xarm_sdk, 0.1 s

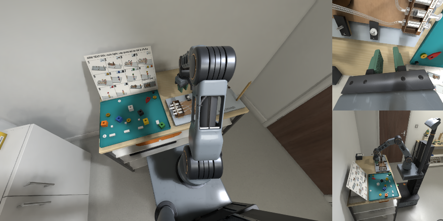R 514 -125 118, 0 -1 -100, -31 95 -1, 28. Base. Camera 8 145 682, 54 -17 -82, -30 -95 0
arm.set_servo_cartesian([514.2, -125.3, 117.6, -179.6, -0.1, -161.8])
arm.set_gripper_position(249)
base.move(0.0, 0.0, 0.0)

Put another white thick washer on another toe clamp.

arm.set_servo_cartesian([528.6, -77.0, 122.4, -179.6, 0.0, -140.9])
